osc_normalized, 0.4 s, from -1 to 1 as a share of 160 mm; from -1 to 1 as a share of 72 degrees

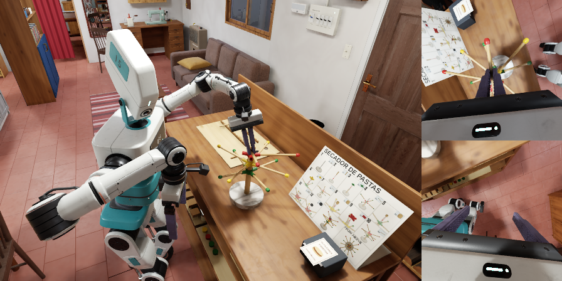R 295 -327 290, 0 0 -100, 0 -100 0, 128. L 531 21 318, 26 -7 -96, -94 -25 -23, 9. Base. Camera 449 -853 949, -8 82 -56, 99 11 1

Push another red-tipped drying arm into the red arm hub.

[0.000, 0.000, 0.000, 0.000, 0.000, 0.000, -1.00, 0.033, -0.549, -0.149, 0.014, -0.020, -0.191, 1.00, 0.000, 0.000, 0.000]
